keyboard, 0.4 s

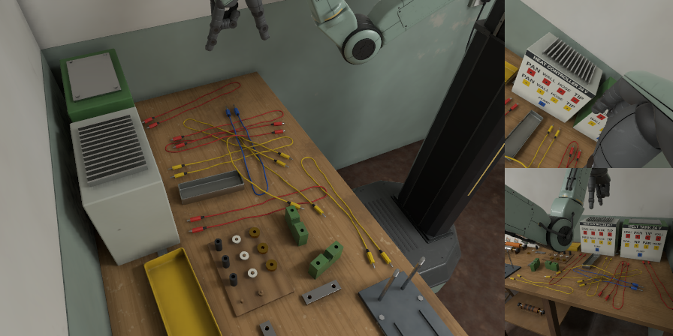R -39 422 782, 0 100 0, -94 0 -34, 81, tips 20 -13 147, 20 121 150, 8 53 90, -13 49 80. Base. Camera 827, 0 74 67, 100 1 0

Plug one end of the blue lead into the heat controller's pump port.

> w1 x1 B 62 -2 -4.9
